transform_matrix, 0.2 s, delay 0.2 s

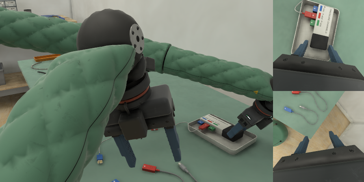R 721 -72 226, 30 11 -95, 95 -9 29, 70. L 1008 323 41, -33 38 -86, 76 65 -1, 68. Camera 717 -424 500, -6 91 -40, 100 7 0
right matrix: 0.052 0.953 0.298 0.721 0.990 -0.088 0.109 -0.072 0.130 0.289 -0.948 0.226; gripper: 0.070
left matrix: -0.560 0.758 -0.334 1.008 0.659 0.652 0.375 0.323 0.502 -0.010 -0.865 0.041; gripper: 0.068

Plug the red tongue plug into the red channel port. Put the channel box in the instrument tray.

right matrix: 0.053 0.953 0.299 0.720 0.990 -0.089 0.108 -0.072 0.130 0.290 -0.948 0.227
left matrix: -0.590 0.760 -0.272 1.004 0.693 0.649 0.313 0.324 0.415 -0.004 -0.910 0.109; gripper: 0.091
